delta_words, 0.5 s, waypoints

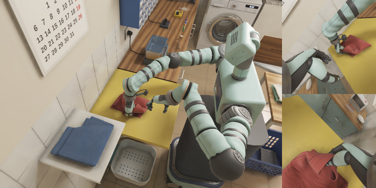R -13 893 653, 16 90 40, -34 43 -83, 0, tips 5 39 104, 18 46 104, 2 54 106. L 108 707 530, -1 100 0, 95 1 -30, 50, tips 13 -8 105, 18 -71 105, 4 -71 105. Base. Camera 1810, 3 75 66, 100 -4 0

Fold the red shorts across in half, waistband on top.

R right 1 away 2t512534480i499485491m501486494 L right 0 tipaway 0t500501500i500500500m500501500 B500500500
